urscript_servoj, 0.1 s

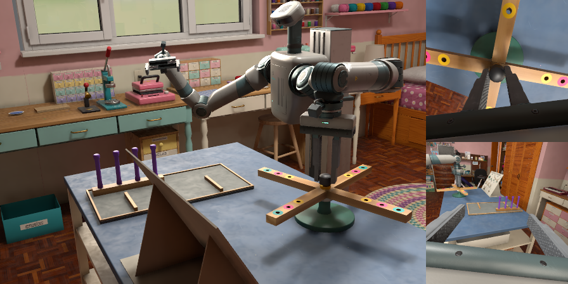R joints 52 29 -2 100 -71 85 -26, 617 -166 292, 13 99 -10, 99 -13 -5, 128. L joints 34 104 -33 68 100 -96 -159, 325 850 120, 0 0 -100, 76 -65 0, 30. Torso joints 518. Base. Camera 828 1809 548, -20 -93 -29, -97 22 -4
servoj([0.9008, 0.5017, -0.0337, 1.7433, -1.2418, 1.4799, -0.4592]) # right
rq_move(0) # right
servoj([0.5998, 1.8108, -0.5729, 1.1925, 1.7437, -1.6798, -2.7837]) # left
rq_move(194) # left
set_torso([0.518])
set_base([0.000, 0.000, 0.0000])

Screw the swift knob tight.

servoj([0.6053, 1.8157, -0.5823, 1.1997, 1.7443, -1.6710, -2.7813]) # left
rq_move(164) # left
set_base([0.000, 0.000, 0.0001])
